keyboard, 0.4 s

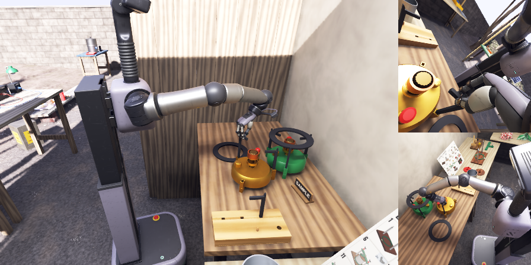R 202 504 888, -4 100 -3, -92 -5 -39, 1, tips 12 30 104, 20 43 106, 5 45 105, -8 36 47. Base. Camera 697, 0 48 88, 100 1 0

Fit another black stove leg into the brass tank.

> d1 f10 x1
